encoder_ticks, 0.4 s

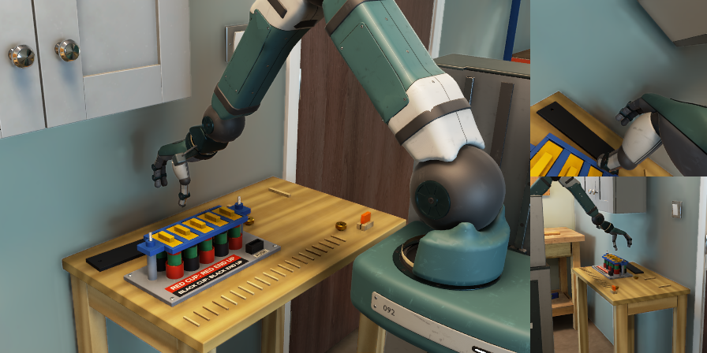R joints 97 36 108 -13 1, 5 -621 147, -2 -21 -98, -12 -97 21, 66, tips 15 7 124, 21 87 125, 4 87 126. Torso joints 657. Base. Camera 771 291 628, -71 -61 -35, -66 75 2
3147,2460,3277,1895,2054,66,15,7,124,21,87,125,4,87,126,657,0,0,2048

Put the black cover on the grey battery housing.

3147,2461,3277,1895,2054,65,15,7,124,21,87,125,4,87,126,657,27,0,2048
